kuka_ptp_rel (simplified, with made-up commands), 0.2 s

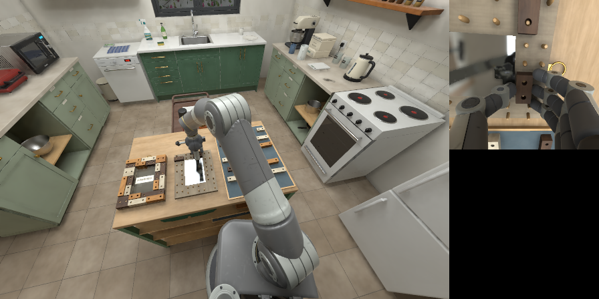R joints -31 49 5 85 -20 52 11, 590 361 45, 4 1 -100, 97 25 4, 24, tips 0 -25 176, 30 23 178, 0 23 178, -30 22 178. Torso joints 831. Base. Camera 16 160 814, 63 3 -78, 4 -100 0

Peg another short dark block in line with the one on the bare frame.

PTP_REL {A1 -0.01, A2 -0.01, A3 0.00, A4 -0.09, A5 -0.02, A6 0.12, A7 -0.04}
GRIP(9.4)
SET_thumb({thumb_x 0.0, thumb_y -2.4, thumb_z 1.2})
